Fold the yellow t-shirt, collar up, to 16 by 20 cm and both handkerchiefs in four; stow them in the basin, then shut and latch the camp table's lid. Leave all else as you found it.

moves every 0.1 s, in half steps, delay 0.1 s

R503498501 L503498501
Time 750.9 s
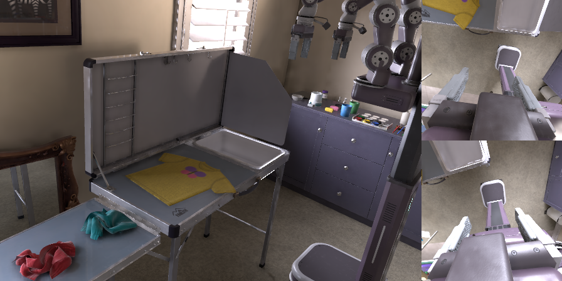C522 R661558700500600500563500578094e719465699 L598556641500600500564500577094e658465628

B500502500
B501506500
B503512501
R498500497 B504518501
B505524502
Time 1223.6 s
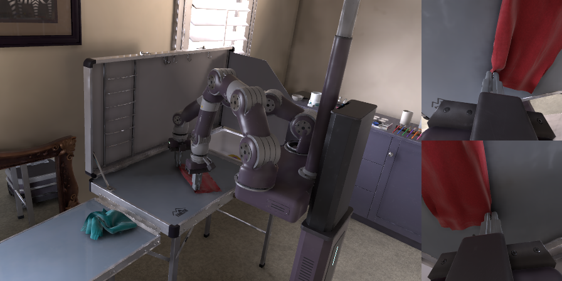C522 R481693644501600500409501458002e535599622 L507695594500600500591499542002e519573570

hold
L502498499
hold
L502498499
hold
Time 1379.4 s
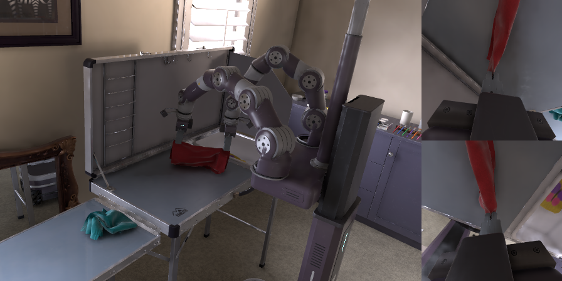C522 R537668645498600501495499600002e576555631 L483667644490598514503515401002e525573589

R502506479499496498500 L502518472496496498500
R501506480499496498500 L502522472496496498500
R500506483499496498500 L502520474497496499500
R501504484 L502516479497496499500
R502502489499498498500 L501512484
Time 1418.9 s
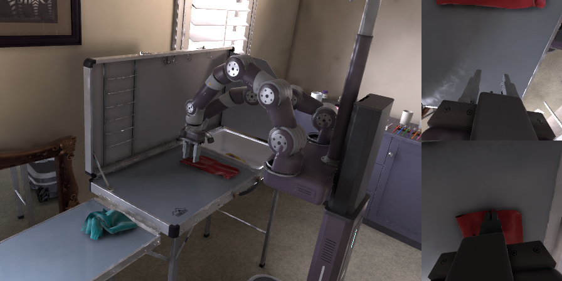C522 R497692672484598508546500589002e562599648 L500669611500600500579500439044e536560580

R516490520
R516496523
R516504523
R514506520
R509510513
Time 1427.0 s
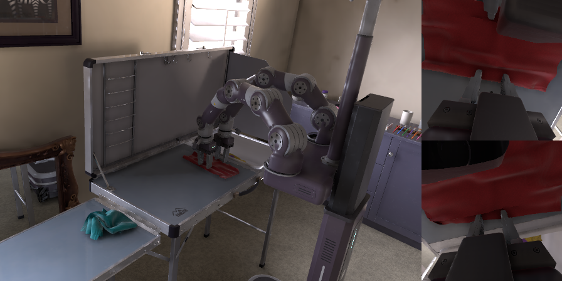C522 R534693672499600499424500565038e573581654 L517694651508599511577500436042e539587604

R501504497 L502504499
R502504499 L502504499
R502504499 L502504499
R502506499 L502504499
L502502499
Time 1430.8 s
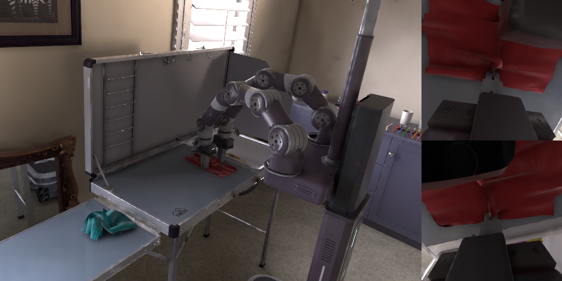C522 R534695672499600499424500565002e572583654 L517697652508599511577501436003e538590605

hold
R502506499
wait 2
R503494498 L502494496
R502480496 L502480496499502498500
R501462497 L502462499
R501450497 L502452499
R501448497 L503448498499500498500
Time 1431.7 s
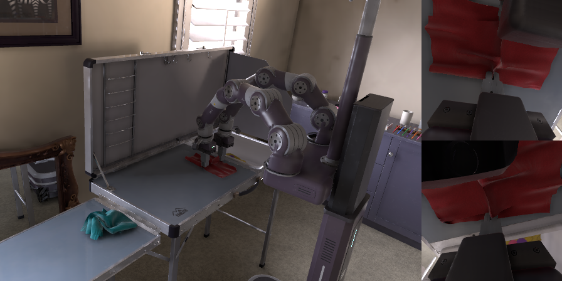C522 R534690672499600499424500565002e574577653 L517691652509599511576500435003e539584604

R500448500499498498500 L502448499
R502446499 L500446500
R502444499 L502444499
R503440498 L505440497500498500500
R505440497502498499500 L507440495
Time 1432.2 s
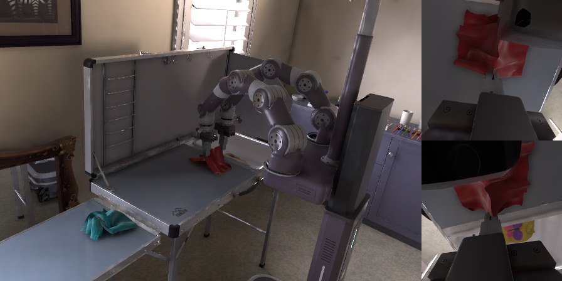C522 R534675672499600498423500564002e579567650 L517677652509599510576500435003e541574600

R505446497 L507446495
R505456497500498500500 L508456497499498498500
R508468497 L511468495
R511478495499496498500 L515478494500498500500
R520484491 L525484490500496500500
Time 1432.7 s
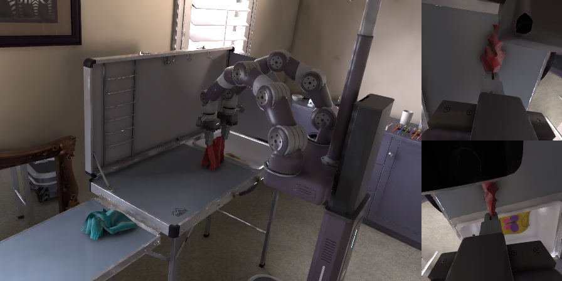C522 R536663671499600499422500563002e583560648 L519665651509599510578499437003e544566597

R530486487500496500500 L531486486500496500500
R539486483500496500500 L541486482500496500500
R544488479500496500500 L549488476499496498500
R549490476500496500500 L555492474499496498500
R553494475499496498500 L558494475500496500500
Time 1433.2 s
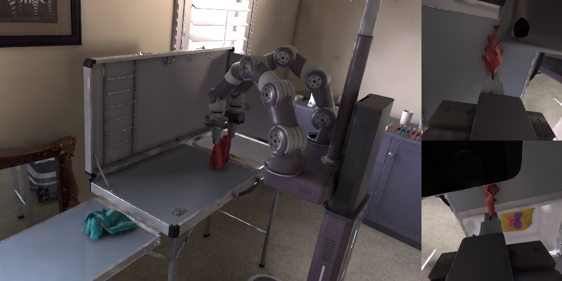C522 R545660667499600499420500560002e590553645 L530662646509599511580499440003e551559593

R549496479499496498500 L552496476500496500500
R537498484499496498500 L538496481
R520498491 L521498488
L507498495
R501498497
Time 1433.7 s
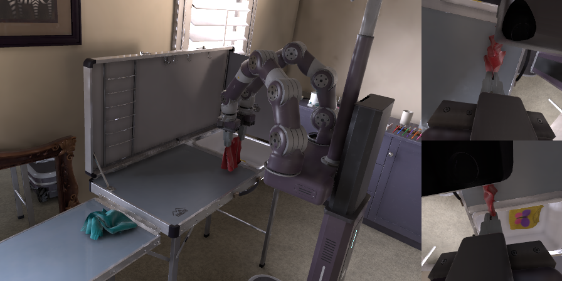C522 R555660663499600498418500557002e595550643 L539661642508599511581500442003e556555591

hold
hold
hold
hold
hold
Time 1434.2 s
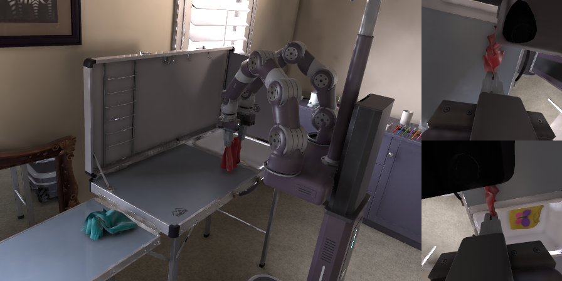C522 R555660663500600498418501557002e595550643 L539661642509599511581499442003e556555591

hold
hold
hold
hold
hold
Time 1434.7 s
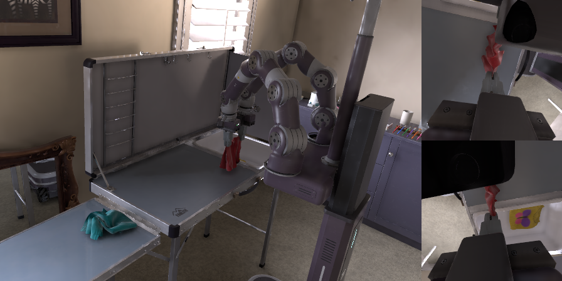C522 R555660663500600498418501557002e595550643 L539661642509599511581499442003e556555591

hold
R513498491 L513500491
R526498482 L527500484
R538498474 L541498474500498500500
R546498468 L547498470
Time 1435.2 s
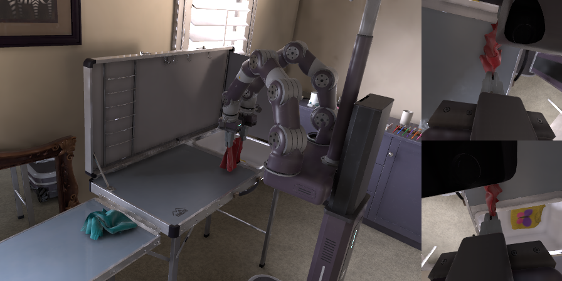C522 R558660661499600498418500557002e598548641 L543662640508599511582500442003e559553589

R549500466500500500500 L551500468
R549500466 L552500469
R551500468500500500500 L552500469
R549498469 L549500469
R540498473 L542500473
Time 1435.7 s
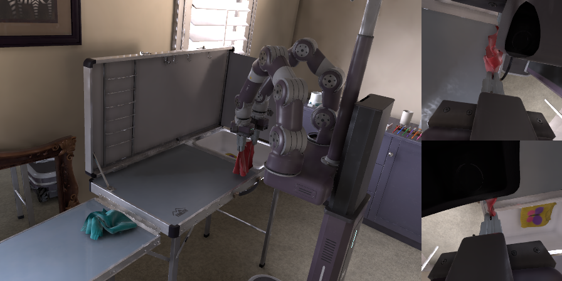C522 R571660652498600499418499557002e606544636 L557662631508599511582500443003e566549584

R530500480 L531500478
R516500489 L516498489
hold
hold
hold
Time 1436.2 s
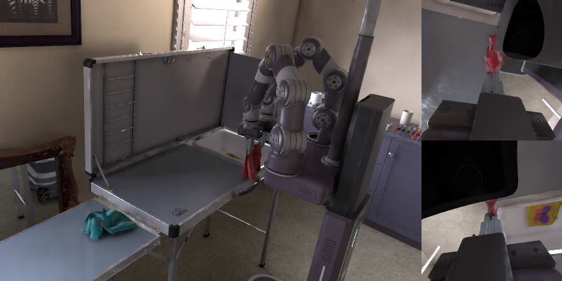C522 R577660649499600499418500557002e608543634 L562662628509599511582500442003e568548582

hold
hold
hold
hold
hold
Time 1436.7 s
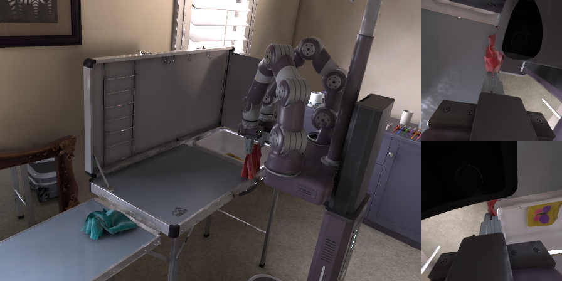C522 R577660649499600499418500557002e608543634 L562662628509599511582499442003e568548582

B500498500
B499490500
L502500499 B497478500
B495465500
B494453499
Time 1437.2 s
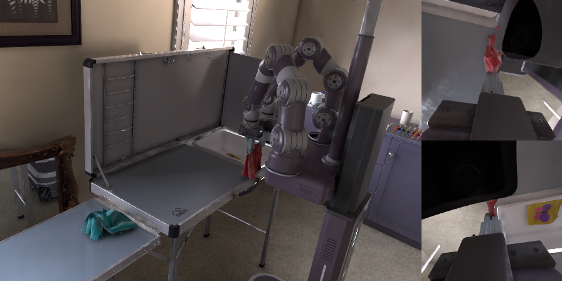C522 R580660653499600499418500557002e614543641 L565662632509599512582499442003e574548589

B493445499
L504498502498500501500 B492440499
R502498499 B492439499
B492440500
B493446500
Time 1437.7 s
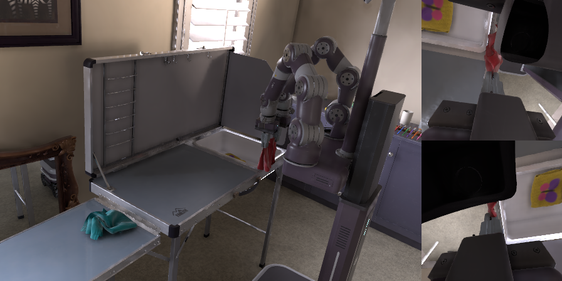C522 R603660677499600499418500558002e636543664 L588662656508599511582499442003e596548613

B494453499
B495463499
B496475500
B498488500
hold
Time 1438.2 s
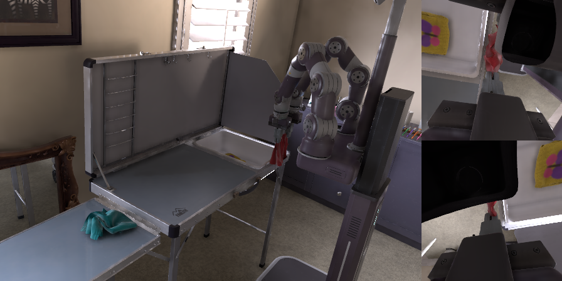C522 R617660692499600498418500558002e648543677 L602662671508599510582499442003e608548626

hold
hold
hold
hold
hold
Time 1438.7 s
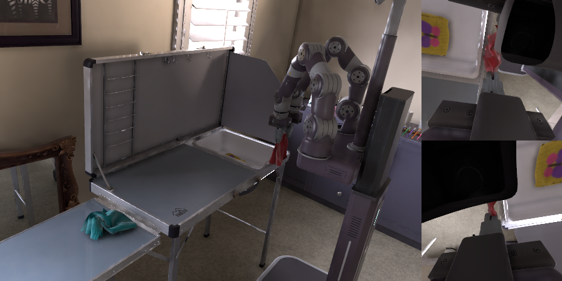C522 R617660692499600499418500558002e648543677 L602662671508599511582499442003e608548626

hold
R505512494 L505514494
R512528492 L512530492
R513540494 L512540492
R509542496 L508544494
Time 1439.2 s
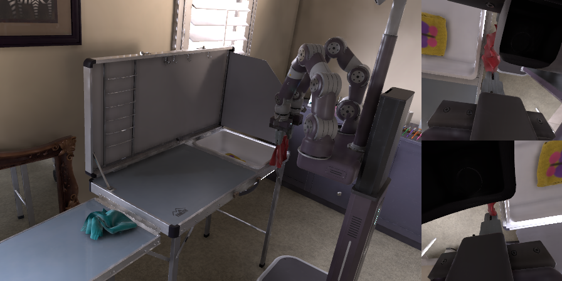C522 R618665691499600499418500558002e645546679 L603666670508599511581499442003e608551629

R501536502 L498536501503500501500
R488526508 L488526508
R472516519 L471516518
R459512528 L456512528
R456516531 L456516531
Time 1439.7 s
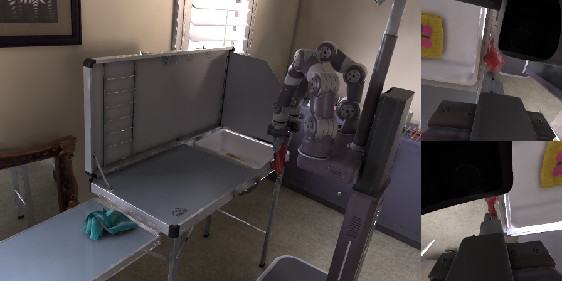C522 R615673694499600498418500558002e638552684 L600674673508599511581500442003e603557634

R462524526 L461524524
R469532522 L468530520
R473536516 L474536518
R474538515 L474538518
R474538518 L473538516
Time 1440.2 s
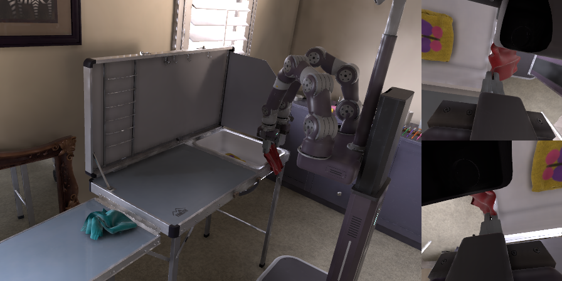C522 R605681701499600498418500558002e629561689 L590683680508599511581500442003e597567641

R474538518 L473538516
R475538517 L474538518
R477538516 L477540516
R479540515 L477542513
R479542515 L477540513
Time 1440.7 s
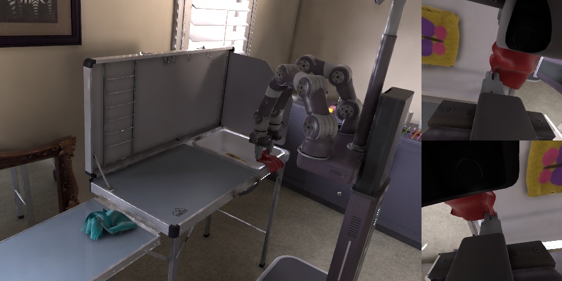C522 R598692706499600498418501558002e621573694 L583694685508599511581500442003e591578646

R479540515 L476540514
R475538517 L475538517
R474536518 L474536518
R471534518 L469534519
R468532520 L468532520
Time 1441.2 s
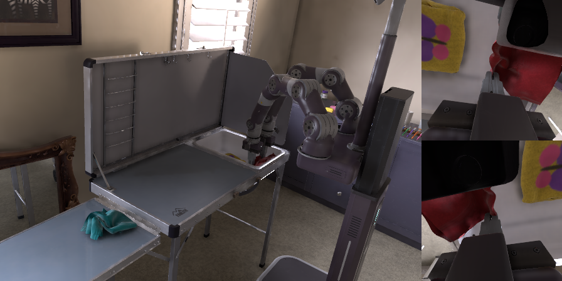C522 R591704711499600498418501558002e616585698 L576705690508599511581499442003e586590650

R469530522 L468530520
R467530523 L466528521
R467528523 L464526522
R465524524 L466526521
R470518520 L472520519
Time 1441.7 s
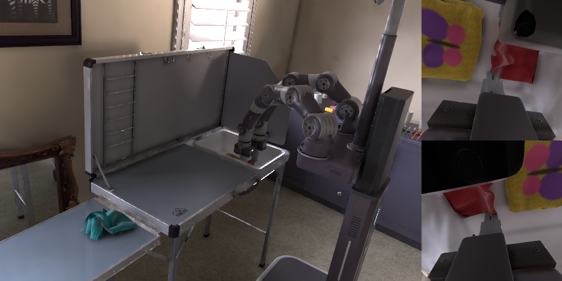C522 R581712717499600498418501558002e612596701 L566714696509599511581499442003e581603652

R479510515 L479512515
R490504507 L488502508
hold
L501498497
hold
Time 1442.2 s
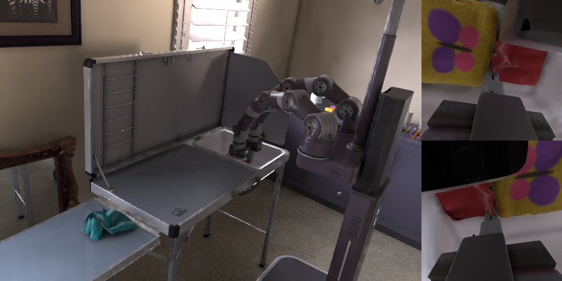C522 R577715720499600499418500558002e611600702 L562716699508599511581500442003e580607652

hold
hold
R499498498500500500522 L502498499500500500522
hold
hold
hold
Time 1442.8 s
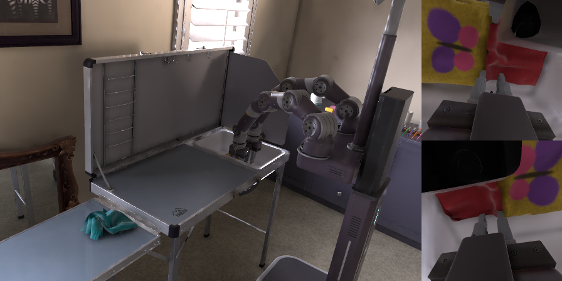C522 R577715720499600499418500558024e611600702 L562717699508599511581500442025e580607652

hold
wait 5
R502482499 L499482498
R500466500 L497466499
R498450501 L498450501
R498440501 L497440499
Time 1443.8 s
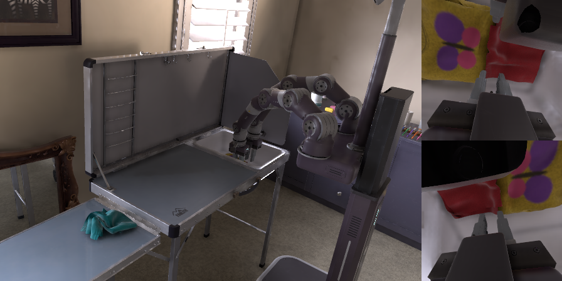C522 R577709721499600499418500558024e612594701 L562710699508599512582500442025e580602652

R498434501 L499434498498500501500
R502436499 L499436496497500502500
R502438496502500499500 L500438493494500502500
R502438496502500499503 L498438489492500503500
R503438493 L497438485493500505500
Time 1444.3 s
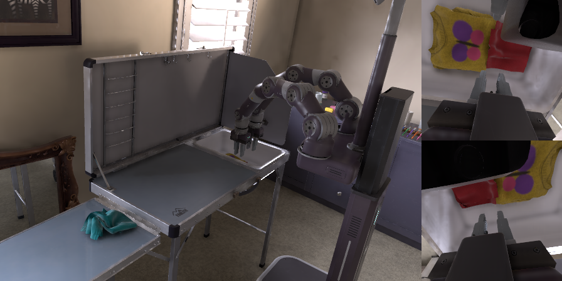C522 R577691721499600500418499558025e616580699 L561693699506599509582500442025e582588650

R504438492 L496438481493500505503
R506438491 L497436478493500505500
R508440490501500497500 L495438475492500503500
R508440487 L495438472492500503500
R508444487 L497442471492500503500
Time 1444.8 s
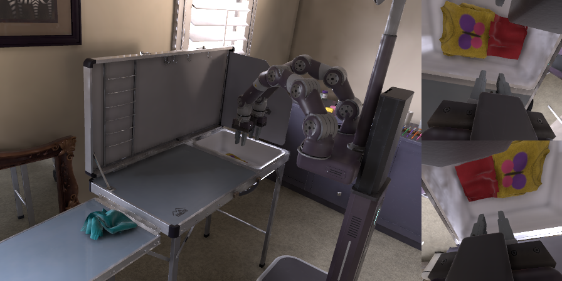C522 R579675718499600500418499558027e621568695 L560677693502600503582500442025e585574645

R509452489 L496450473495500503500
R508464490 L498462480497500502500
R504480492 L499480488
L501494494497500499500
L501498497
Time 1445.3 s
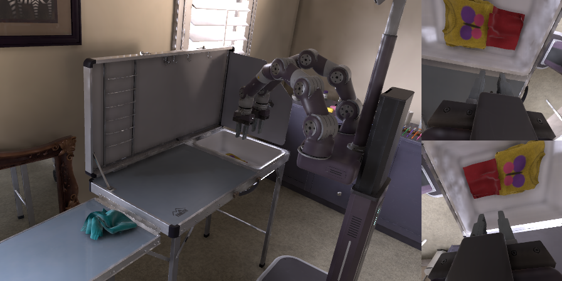C522 R580667716500600500418500558027e624562692 L559669689500600500582500442028e586568641

hold
R501498497500500500506 L499498496500500500506
R495496493 L490498485
R488496489500500500509 L479496473501500502509
R479496483 L466496458
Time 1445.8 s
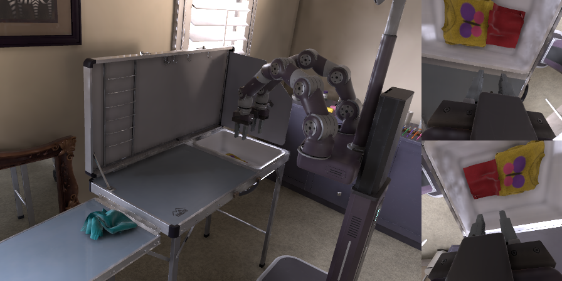C522 R579667715500600500418500558042e623562692 L556669686500600500582500442043e585567640

R474494479502498499509 L458496446500500500509
R471492479 L453496442
R472494478500500500510 L452496441500500500509
R474494479 L454494444
R474492479501500502505 L455494446498500501505
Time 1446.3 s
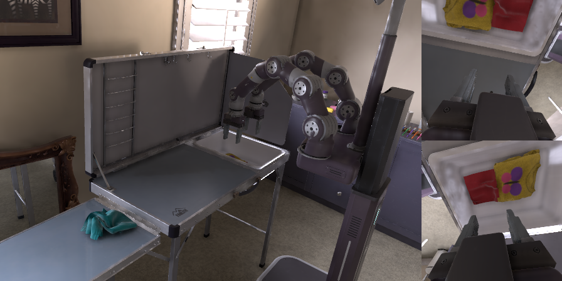C522 R571666710501600500418500557061e619564689 L543668672500600501582500442061e578564632

R479494483 L464498454
R485496486 L473498465
R493498493498500501500 L488498482
R499498498
L502498499
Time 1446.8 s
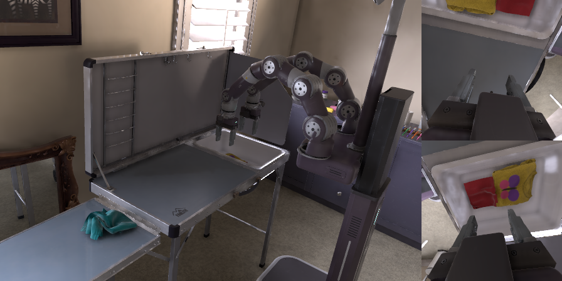C522 R567665707500600500418500557066e617565687 L537668664500600500582500442066e575564628

hold
R502498499
B500503500
B501508500
B501514500
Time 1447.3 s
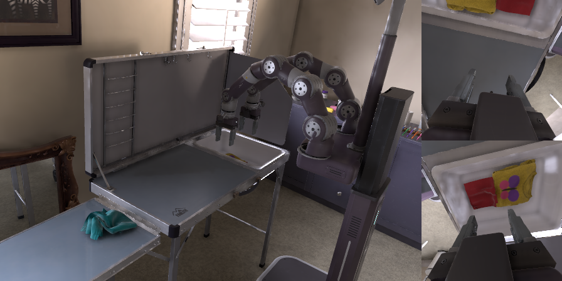C522 R567665707500600500418500557066e617565686 L536667663500600500582500442066e574564627

B501520500
L499498496 B502526500
B502531500
B502537500
B503542500
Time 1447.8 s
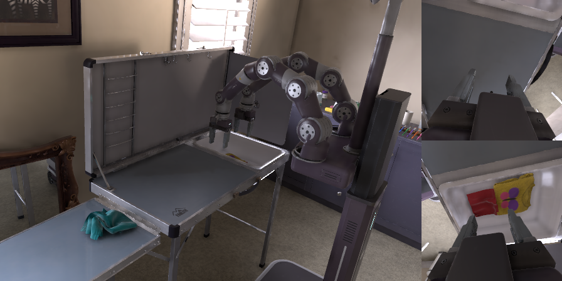C522 R557665695500600500418500557066e607565675 L527667652500600500582500442066e565564615

B503547500
B503551500
B504555501
B504559501
B504562500
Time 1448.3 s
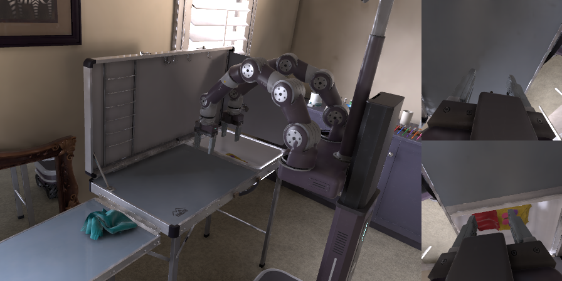C522 R539665672500600500418500557066e589565652 L508667629500600500582500442066e546564593

B504566500
B504568500
B504569500
B505571501
B505573501
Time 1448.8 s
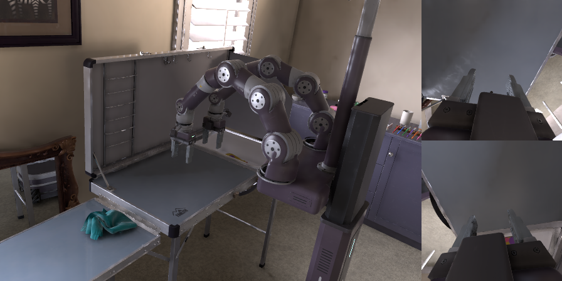C522 R515665643500600500418500557066e565565623 L485667600500600500582500442066e523564564

B505573500
B505573500
B505574500
B504573500
B504572500
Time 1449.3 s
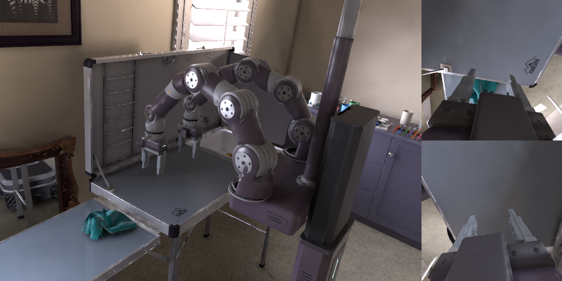C522 R490665612500600500418500557066e540565592 L460668569500600500582500442066e498564532

B505570501
B505568501
B504565500
B504561500
B504558500
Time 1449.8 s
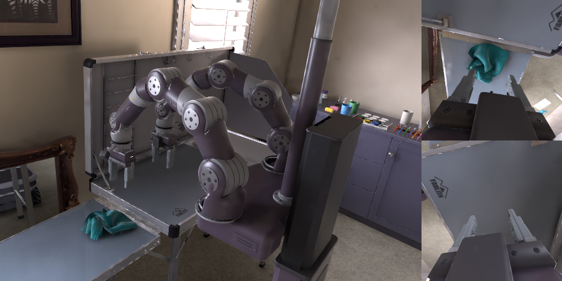C522 R466665583500600500418500557066e517565564 L436668540500600500582500443066e475564504

B504555500
B503550500
B503545501
B502541501
B502535500
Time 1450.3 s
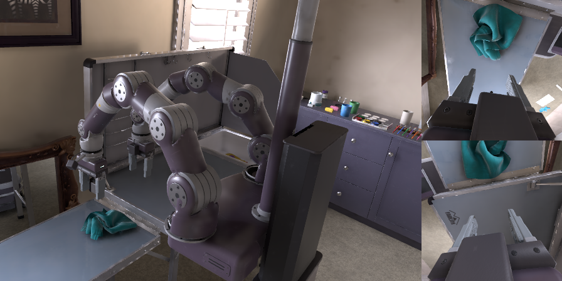C522 R449665562500600500418500557066e500565543 L419668519500600500582500443066e458564483

B502530500
B502524500
B501519500
B501513500
B501507500
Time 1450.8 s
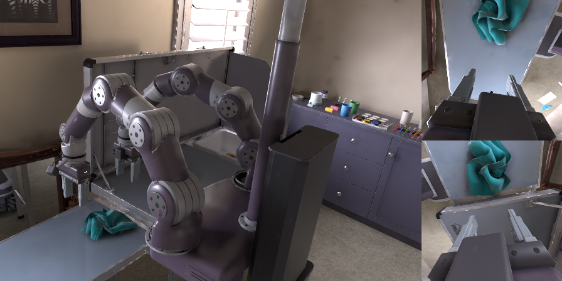C522 R442665553500600500418500557066e492565533 L412668510500600500582500443066e450564474

hold
hold
hold
hold
hold
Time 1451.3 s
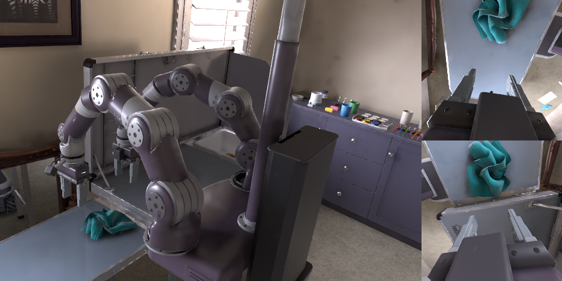C522 R442665553500600500418500557066e492565533 L412667510500600500582500443066e450564473

R504506495500508500497 L501506504500508500497
R506514491500516500493 L501514512500516500494
R508522487500524500500 L501524519500522500500
R509528484500530500496 L500528522500528500496
R509530482500532500500 L500530524500532500500
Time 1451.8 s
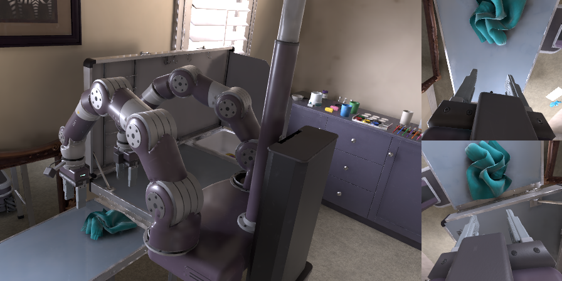C522 R443670550500600500429500570055e491567532 L411673513500600499572499430056e448569477

R509530482500532500496 L500530524501532502496
R509532482500532500500 L500530524503530501500
R509530482501532502496 L500530524503530501496
R509528482501532502500 L500530524501532502500
R509530482500532500495 L500530524501532502496
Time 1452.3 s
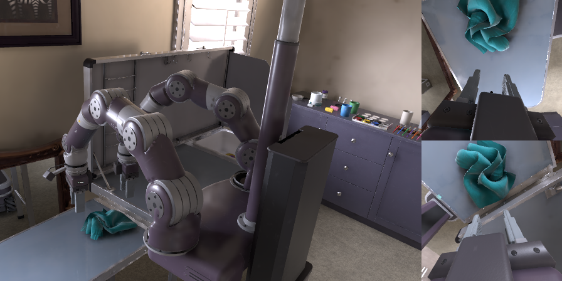C522 R444679546500600500453500589047e489570531 L411681520500600500548500412048e446577482

R509530482500532500500 L501530526500530500500
R509530482500532500496 L500532524500530500496
R510530483498532501500 L500532524503530501500
R510530483498532501496 L500530524503530501496
R509530482501532502500 L500528524501532502500
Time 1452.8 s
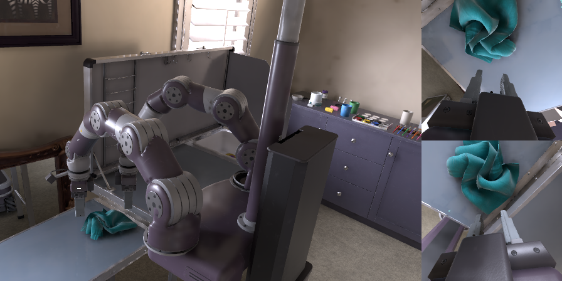C522 R446688541500600500482500598034e486575529 L411690527500600500520500402036e445587487

R509530482501532502500 L500530524501532502500
R509524484500526500500 L501526519500524500500
R506516488500518500500 L500518514500518500500
R504508495500510500500
R503500498500504500497 L501500502503502501497
